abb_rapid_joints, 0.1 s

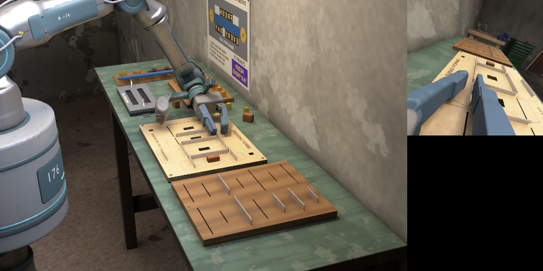R joints -51 75 74 -59 88 -29, 526 276 17, 39 -87 -29, -91 -42 3, 16. Torso joints 268. Base. Camera 681 -1115 651, -12 90 -42, 99 12 -3
MoveAbsJ [-51.1,75.1,73.7,-58.7,88.5,-29.2], vmax, fine, tool0;
g_MoveTo 15.9;
Set_torso [268.1];
Set_base [0.0,0.0,0.0];

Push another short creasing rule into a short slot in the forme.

MoveAbsJ [-51.0,75.1,73.6,-58.6,88.5,-29.3], vmax, fine, tool0;
g_MoveTo 13.0;
Set_base [-0.2,0.2,0.0];
